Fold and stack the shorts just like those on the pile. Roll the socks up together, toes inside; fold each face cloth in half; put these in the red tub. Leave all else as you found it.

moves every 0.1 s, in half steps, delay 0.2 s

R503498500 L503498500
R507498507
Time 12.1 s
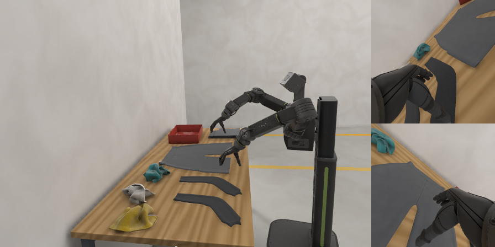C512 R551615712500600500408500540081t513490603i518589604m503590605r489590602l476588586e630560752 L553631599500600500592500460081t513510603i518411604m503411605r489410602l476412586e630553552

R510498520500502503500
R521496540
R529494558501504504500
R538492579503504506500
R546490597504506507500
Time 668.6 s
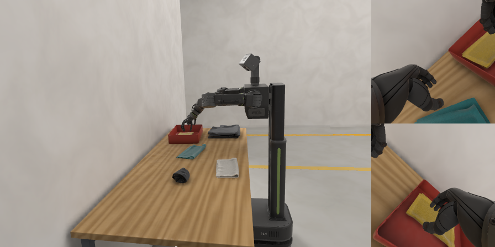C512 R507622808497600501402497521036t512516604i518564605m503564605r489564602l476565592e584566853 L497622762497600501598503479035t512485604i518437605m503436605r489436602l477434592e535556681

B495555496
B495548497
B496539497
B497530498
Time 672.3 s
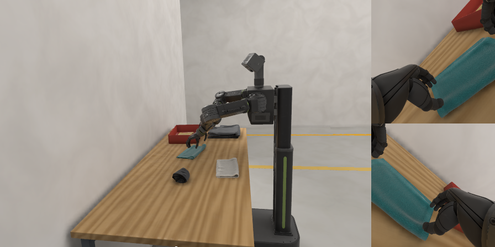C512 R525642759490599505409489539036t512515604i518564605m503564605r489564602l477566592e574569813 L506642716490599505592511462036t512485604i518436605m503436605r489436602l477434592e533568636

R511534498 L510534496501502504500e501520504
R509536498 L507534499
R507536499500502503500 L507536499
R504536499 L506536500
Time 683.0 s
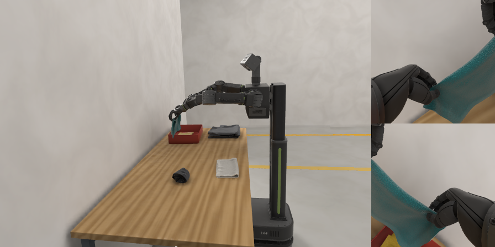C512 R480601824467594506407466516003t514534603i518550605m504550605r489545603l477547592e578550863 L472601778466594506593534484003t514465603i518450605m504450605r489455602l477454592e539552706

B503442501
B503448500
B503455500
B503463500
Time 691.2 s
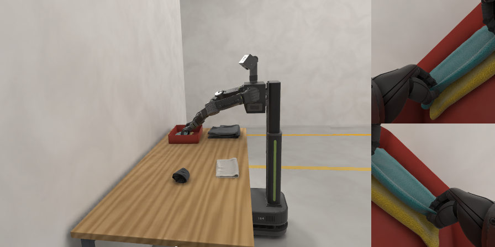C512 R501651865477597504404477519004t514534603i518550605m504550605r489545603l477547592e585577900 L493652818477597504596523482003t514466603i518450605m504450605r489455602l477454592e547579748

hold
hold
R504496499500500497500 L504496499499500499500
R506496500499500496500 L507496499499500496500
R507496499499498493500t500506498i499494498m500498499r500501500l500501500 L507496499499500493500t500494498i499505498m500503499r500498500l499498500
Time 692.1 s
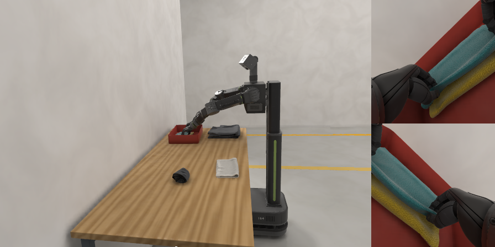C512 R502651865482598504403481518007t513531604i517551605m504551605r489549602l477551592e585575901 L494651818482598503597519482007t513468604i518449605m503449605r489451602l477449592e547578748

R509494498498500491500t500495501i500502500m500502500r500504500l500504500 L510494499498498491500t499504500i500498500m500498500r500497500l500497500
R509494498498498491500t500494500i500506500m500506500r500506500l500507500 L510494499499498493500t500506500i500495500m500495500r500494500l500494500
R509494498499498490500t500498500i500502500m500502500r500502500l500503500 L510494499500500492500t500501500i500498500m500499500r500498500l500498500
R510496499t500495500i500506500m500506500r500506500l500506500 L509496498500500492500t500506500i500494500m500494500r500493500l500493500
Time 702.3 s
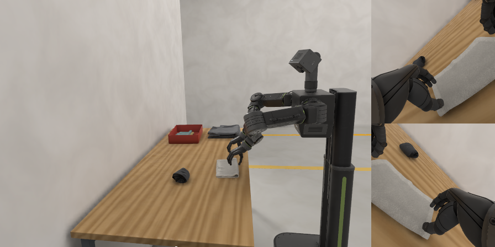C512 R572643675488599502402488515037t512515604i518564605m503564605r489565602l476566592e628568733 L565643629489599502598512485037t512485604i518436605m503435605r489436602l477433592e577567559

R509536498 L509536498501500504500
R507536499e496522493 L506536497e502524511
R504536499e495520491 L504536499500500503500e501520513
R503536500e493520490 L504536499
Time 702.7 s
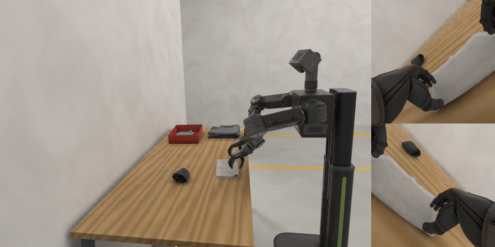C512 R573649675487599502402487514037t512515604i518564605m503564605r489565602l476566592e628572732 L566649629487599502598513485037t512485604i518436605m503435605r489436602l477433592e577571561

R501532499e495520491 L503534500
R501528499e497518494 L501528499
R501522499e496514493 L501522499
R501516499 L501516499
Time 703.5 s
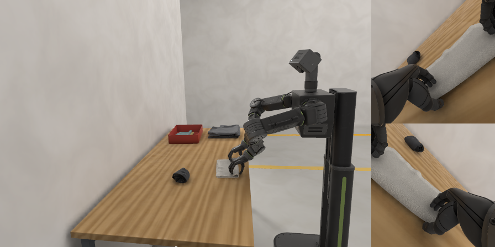C512 R573657675487599502402486514037t512515604i518564605m503564605r489565602l476566592e627577730 L566657629486599502598514486037t512485604i518436605m503435605r489436602l477433592e578576563

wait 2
R503500500 L501500499
L501502499
R501502499
R501502499 L501502499
L501502499
R500502500t501504500i500498500m500499500r500495500l500496500 L500502500t501497500i500501500m500501500r500504500l500503500
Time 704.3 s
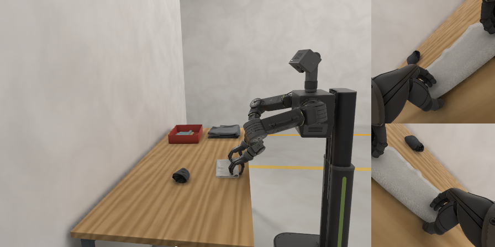C512 R573657675487599502402486514037t512515604i518564605m503564605r489565602l476566592e627577730 L566657629486599502598514485037t512485604i518436605m503435605r489436602l477433592e578576563

R499500499t501509498i500496499m500497499r500494500l500494500 L497502500t501492499i500504500m500502500r500505500l500506500
R497500500t501515497i500493499m500496499 Lt501488498i499506499m500503499r500505500
R497498500t501514497i500492499m500495499r500496500l500496500 L497500500t501485497i499508499m500505499r500504500l500504499
R497498500t501510498 L497500500t501488497i500508498m500505499r500503500l500503500
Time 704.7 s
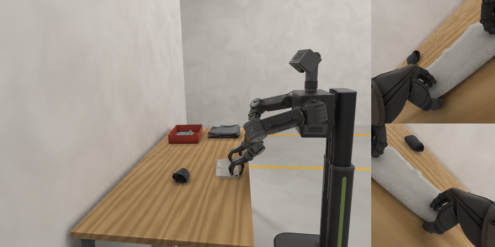C512 R573657675487599502402486514030t513520604i518562605m503563605r489560602l476562592e627577730 L566657629486599502598514485032t513481604i518437605m503437605r489439602l477437592e578576563

R497500500t501506499i500494499m500496500r500496500l501497500 L497498500t501491498i500507499m500504500r500504500l500503500
R497500500t500505499i500495499m500496500r500496500l501496500 L497500500t500494499i500506499m500504500r500504500l500504500
R497500500i500495499 L496500501l500504500
R494500500t500504499m500496499r500497500l500496500 L494502500t500496499i500504499m500504499r500503500l500504500
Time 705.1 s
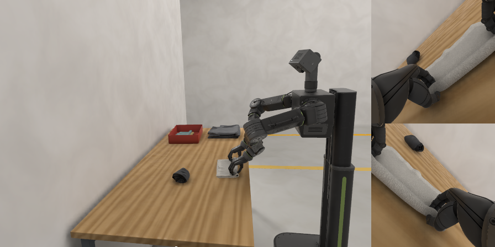C512 R572657675487599502402486514013t514531602i518555604m503558604r489556602l477559592e627577730 L565657629486599502598514485012t514468601i518445604m503442604r489443602l477441592e578576563

Rt500504499i500496499m500496499r500497500 Li500504500r500503500l500503500
R494500500t500505499l500497500 L496500498t501496499i500504500m500503500r500503500l500503500
R496498501 L497500500
R496500501i500497500m500497500r500499500 L494500500t501496499i500504499m500503500r500502500l500502500
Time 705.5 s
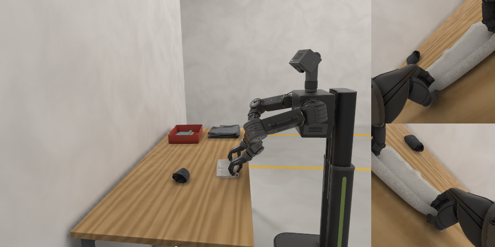C512 R572657675487599502402486514008t514533602i518552604m503555604r489552602l477554592e627577730 L564657629486599502598514485007t513466601i517448604m503445604r489447602l477446592e578576563

R496500501t500505499i500496500r500499500l500499500 Lt501495499i500505499m500503500r500502500l500502500
R494500500r500498500l500499500 L494500500
R494500500t500506498i499496499m500497500l500498500 Lm500502500r500502500
Rt500507498i499495499m500496500r500498500l500497500 L494500500t501494498i500505499m500502500r500502500l500502500
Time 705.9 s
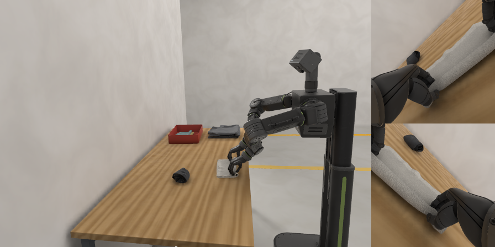C512 R571657675487599502402486514006t514533602i518551604m503553604r489551602l477553592e627577730 L564657629486599502598514485004t513465602i518449604m503448604r489450602l477448592e578576563

R496500501m500496499r500498500 L494500500i500506499m500502500
Rt500508497i500495499 Lt501493498
R497500500i500494498m500496499r500498500l500499500 Li499506498m500502499r500501500l500501500
Rl500499500 Li499506498r500501500l500501500
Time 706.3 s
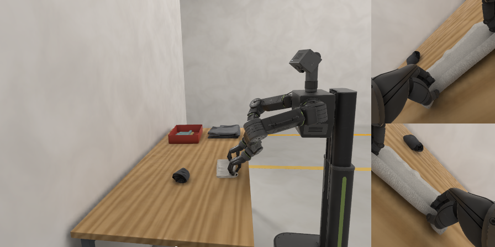C512 R570657675487599502402486514005t514533603i517550605m503552605r489548602l477550592e627577730 L563657629486599502598514485003t514465602i518450605m503449604r489452602l477450592e578576563

Lt500492497m500503499l500502500
Rt500509497 Lm500502500r500501500
hold
Li500507498
Rr500499500l500499500
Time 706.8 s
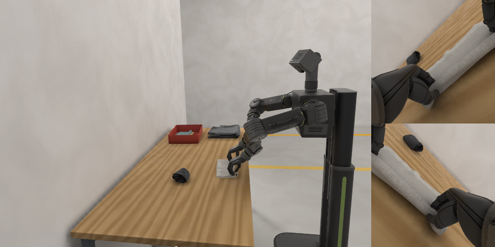C512 R570657675487599502402486514004t514534603i517550604m503551605r489546602l477548592e626577730 L563657629486599502598514485003t513465602i518450605m503451604r489454602l477452592e578576563

Lm500502499r500501500
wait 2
R499494501 L497494500t501491497
R496486501 L494486500
R489474502 L489474500
R486462502 L484464501
R479450503500500503500i500494498m501497499 L480452502m500503500l500501500
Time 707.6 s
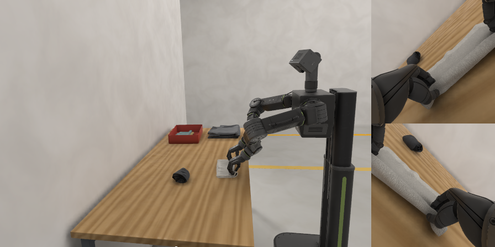C512 R569655676487599502402486514003t514534603i517550604m503550605r489546602l477548592e626576730 L562656629486599502598514485002t514465602i518449605m503451604r489454602l477452592e578575562

R476442503 L476442503e496460493
R472438504 L472438504501500501500i499508497m500503499e496456493
R469436504500502506500t500509497m500497499 L469436504501500504500r500501500e497458494
R466438504500502506500 L465438503501500507500e498458491
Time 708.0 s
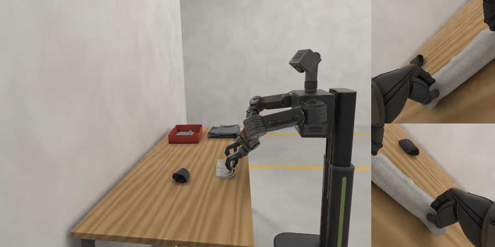C512 R565647676486599502402485514003t514534603i518550604m504550605r489546602l477548592e627571731 L558648630486599502598514485002t514465603i518449605m503451605r489454602l477453592e577569561

R464438506501500507500e494462500 L465438503501500507500
R462440505501500507500i500493498l500499500 L463440504501500507500t501491497
R462440505502500509500r500499500 L462440505501500507500
R462442505502500509500 L460440507501500507500
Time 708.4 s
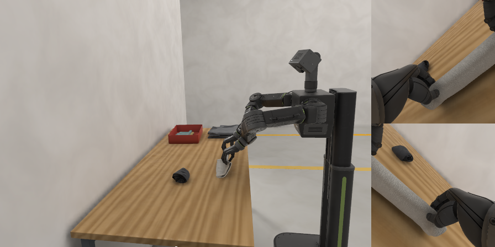C512 R559638677483598502403482515003t514535603i518550605m504550605r489546602l477548592e626565731 L552638631483598503597517486002t513465603i517449605m503451605r489455602l477453592e577563559

R462442505501500507500 L459442505501500507500
R460442507501500507500m500496499 L457442507501500507500
R460442507501502507500 L457444507501500507500
R459444508501502507500e491470490 L457444507501500507500
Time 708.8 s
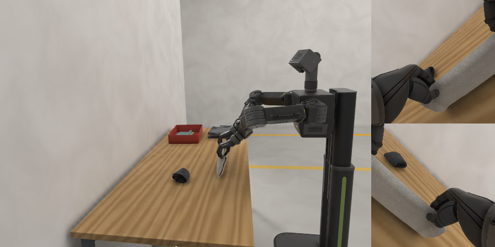C512 R553629678479598503403478515003t514535603i518550605m504550605r489545602l477547592e625561731 L545629632479598503597521486002t513464603i517449605m503451605r489455602l477453592e577558558

R459444508i499492498 L456446508501502507500e501470504
R459446508500502506500t500510496 L456446508501502507500
R457446510501502507500 L453446508501502507500
R456448508r500499500l500499500 L454448509
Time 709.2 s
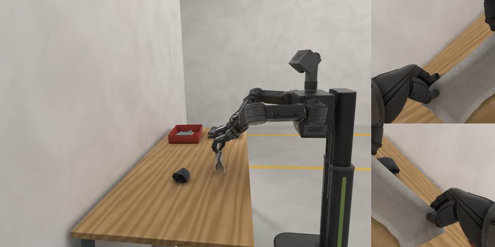C512 R546620680476597504404476515003t514534603i518550605m503549605r489545602l477547592e624556730 L538621633476597504596524485002t513464603i517449605m503451605r489455602l477453592e577553558

R454450509501502507500 L451450509503502506500
R453450511501500507500i500492497m500496498 L450452511501502507500
R451452512501502507500 L449452509
R451454512501502507500 L447454511501500507500e501484516
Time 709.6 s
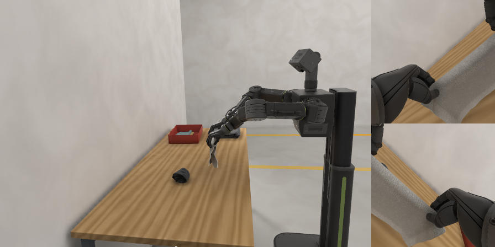C512 R538613681473596504405472516003t514534603i517549605m503549605r489544602l477546592e623553728 L530613635473596505595527484002t513464603i517449605m503451605r489455602l477453592e577550559

R450456511501502507500 L449456512501500507500e501484518
R449456512501500507500 L447458513502502509500e501484521
R449458512501500507500 L446458512e499492520
R451462512501500507500 L450462511501502507500e498494524
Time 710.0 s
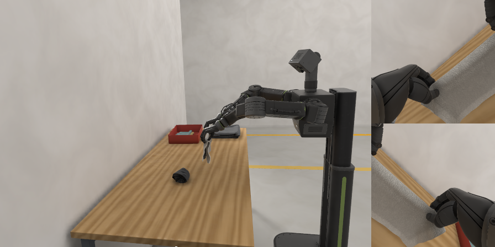C512 R530606683470595505406469517002t514534603i518549605m503549605r489544602l477546592e621551726 L521606637470595505594530484002t513464603i517449605m503451605r489455602l477453592e578548561

R457468510 L456468511
R466474510501502504500 L464474508503500506500
R476480506501502504500 L473480506501500504500
R486488505
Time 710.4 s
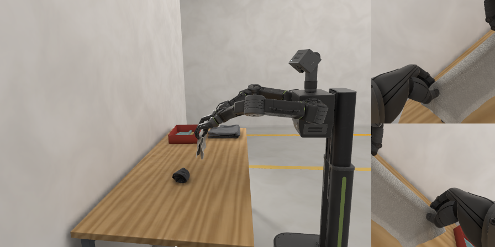C512 R522601685467594506407467517002t514534603i518549605m503549605r489544602l477546592e619549723 L513601639468594506593533484002t514464603i517449605m503451605r489455602l477453592e577546564

hold
hold
hold
L501498499
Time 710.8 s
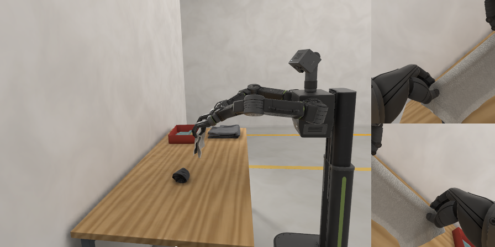C512 R520600686466594506408465517002t515535603i518549605m503549605r489544602l477546592e618549722 L511600639467594506593534484002t514464603i517449605m503451605r489455602l477453592e577546565

hold
hold
hold
B501498500
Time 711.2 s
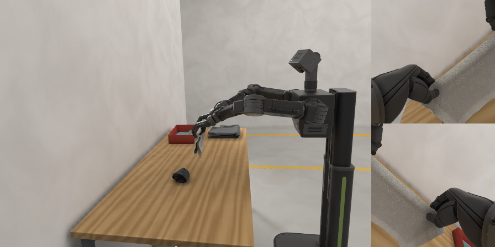C512 R520600686466594506408465517002t515535603i518549605m503549605r489544602l477546592e618549722 L511600639467594506593534484002t514464603i517449605m503451605r489455602l477453592e577546565

B503494500
R503498500 B505488500
B507482500
B510476501
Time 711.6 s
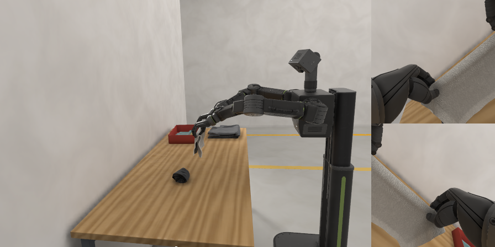C512 R520599688466594506408465517002t515535603i518549605m503549605r489544602l477546592e617549724 L511600641466594506593534484002t514464603i517449605m503451605r489455602l477453592e577546567

B513470501
B515465501
B516460501
B518456501
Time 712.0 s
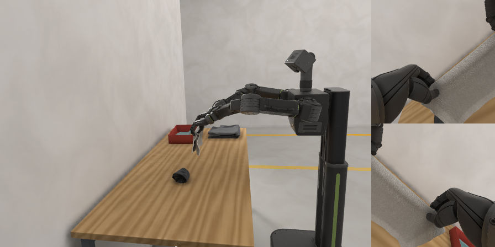C512 R517599701466594506408465517002t515535603i518549605m503549605r489544602l477546592e615549737 L508600654467594506593534484002t514464603i517449605m503451605r489455602l477453592e575546580

B521451501
R503498503 B523447501
B524444501
B525441501
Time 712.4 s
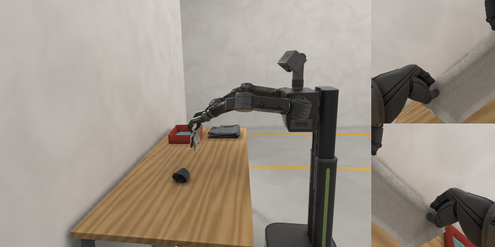C512 R513599722466594506408465516002t515535603i518549605m503549605r489544602l477546592e611549759 L505600675466594506593534484002t514464603i517449605m503451605r489455602l477453592e571546602

B526438502
B527435502
B528433502
B529432501
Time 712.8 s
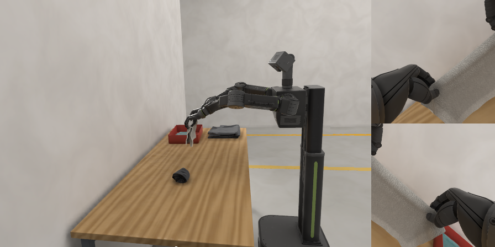C512 R508599749466594506408465516002t515535603i518549605m503549605r489544602l477546592e605549787 L500600703466594506593534485002t514464603i517449605m503451605r489455602l477453592e567546629

B529431501
B529431502
B529431502
B529432502
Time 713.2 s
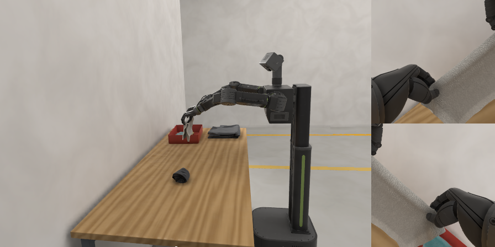C512 R502600780466594506408465516002t515535603i518549605m503549605r489544602l477546592e599549818 L494600734466594505593534485002t514464603i517449605m503451605r489455602l477453592e561546660

B528433501
B527435501
B526437501
B526439502
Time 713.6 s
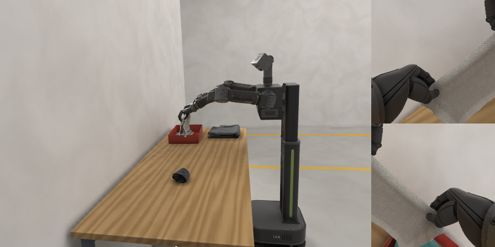C512 R496600810466594505407465515002t515535603i518549605m503549605r489544602l477546592e593549848 L488600764466594505593534485002t514464603i517449605m503451605r489455602l477453592e556546690

B525442502
B523446502
B521450501
B519454501
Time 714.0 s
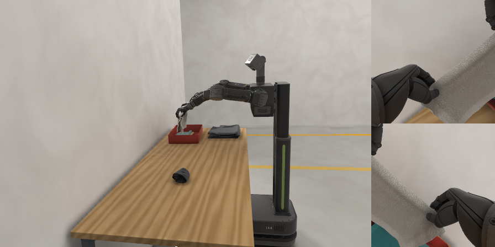C512 R491600836466594505407465515002t515535603i518549605m503549605r489544602l477546592e588549874 L483600789466594505593534486002t513464603i517449605m503451605r489455602l477453592e551546716

B517459501
B515464501
B513469500
B511474500
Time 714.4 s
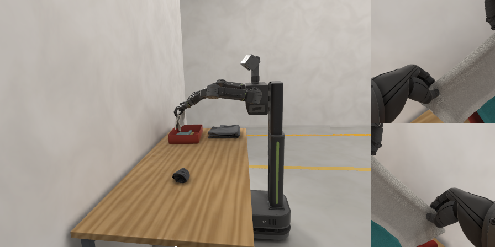C512 R487599855466594505407465515002t515535603i518549605m503549605r489544602l477546592e584549893 L479600808466594505593534486002t513464603i517449605m503451605r489455602l477453592e548546735

B509480501
B506486501
B503491500
hold
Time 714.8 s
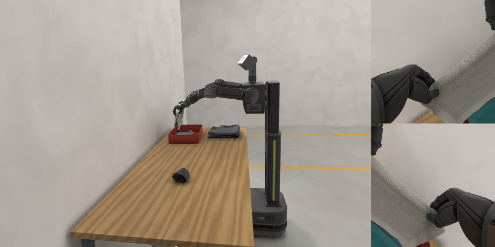C512 R485600865466594505407465514002t515535603i518549605m503549605r489544602l477546592e582549903 L477600818466594505593534486002t513464603i517449605m503451605r489455602l477453592e546546744

hold
hold
hold
hold
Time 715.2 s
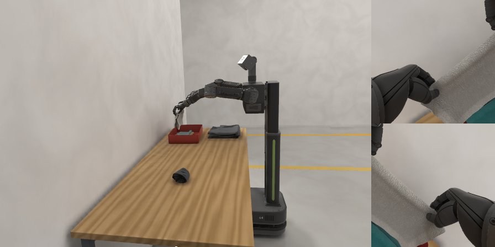C512 R485599865466594505407465514002t515535603i518549605m503549605r489544602l477546592e582549904 L477600818466594505593534486002t513464603i517449605m503451605r489455602l477453592e546546746

hold
hold
hold
hold
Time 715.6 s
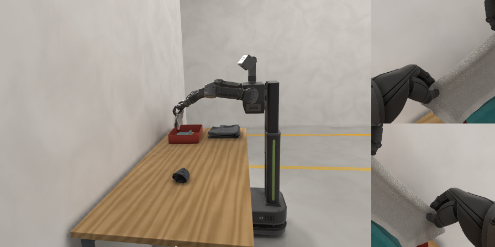C512 R485599865466594505407465514002t515535603i518549605m503549605r489544602l477546592e582549904 L477600818466594505593534486002t513464603i517449605m503451605r489455602l477453592e546546746

hold
hold
hold
hold
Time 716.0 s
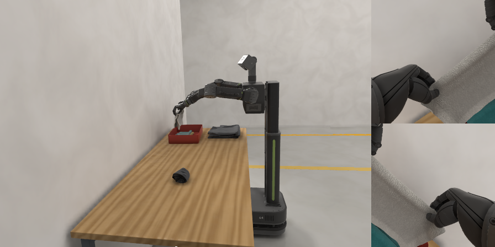C512 R485599865466594505407465514002t515535603i518549605m503549605r489544602l477546592e582549904 L477600818466594505593534486002t513464603i517449605m503451605r489455602l477453592e546546746

hold
hold
hold
hold
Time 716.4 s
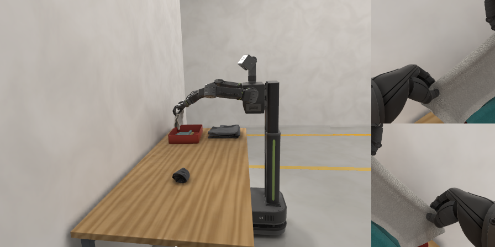C512 R485599865466594505407465514002t515535603i518549605m503549605r489544602l477546592e582549904 L477600818466594505593534486002t513464603i517449605m503451605r489455602l477453592e546546746

hold
hold
hold
R499500501 L499500501
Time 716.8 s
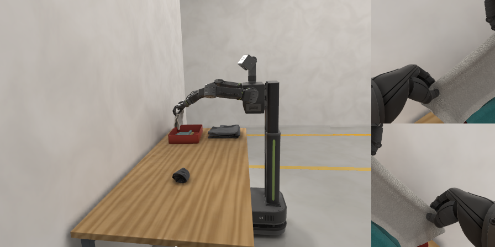C512 R485599865466594505407465514002t515535603i518549605m503549605r489544602l477546592e582549904 L477600818466594505593534486002t513464603i517449605m503451605r489455602l477453592e546546746

R496504504 L494502505
R490508507 L488506508500502500500
R485512511500502500500 L483512511
R480516513 L477516513501502501500
R475520515501504501500 L474520516500504503500
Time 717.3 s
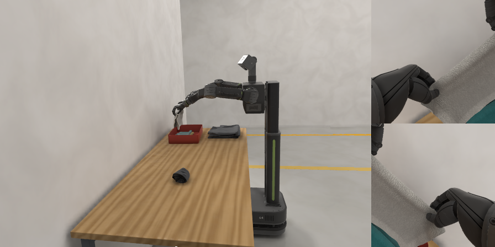C512 R483601866466594505407465515002t515535603i518549605m503549605r489544602l477546592e581550903 L475601819467594505593534486002t513464603i517449605m503451605r489455602l477453592e545547747

R474524516 L471522516
R473528514 L471526516500504503500
R475532512500502503500 L473530514
R475532512500502503500 L473532512501504504500
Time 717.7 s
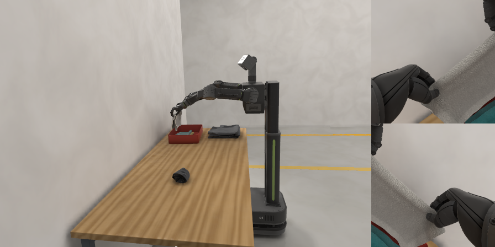C512 R479604869466594506408465516002t515535603i518549605m503549605r489544602l477546592e579553901 L471604822466594506592535484002t514464603i517449605m503451605r489455602l477453592e544551752

R478536509 L476534509
R477536508 L477536508
R480538505501502501500 L480538505e500528530
R481538503 L481540503
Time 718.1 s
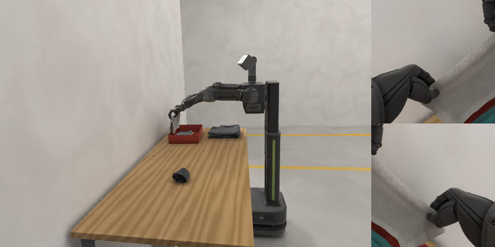C512 R475610870465593506408464517002t515535603i518549605m503549605r489544602l477546592e577558898 L466610824465593507592536483002t514464603i517449605m503451605r489455602l477453592e544556755

R484540501501500504500 L483540502500500503500
R486540502e484528474 L487540501
R492544500 L490542498
R494544500 L496544498501500501500
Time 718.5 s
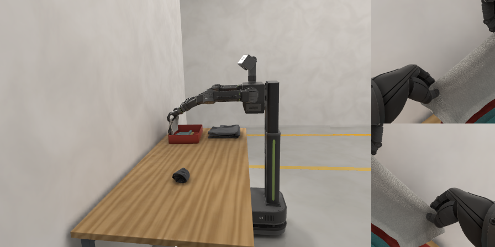C512 R471617871464593507409463517002t515535603i518549605m503549605r489544602l477546592e575562895 L463617824464593506591536483002t514464603i517449605m503451605r489455602l477453592e544560759

R501544499 L500544497501500501500
R506542497 L506542497
R519534497 L519534497
R530526494 L530526494e500508492
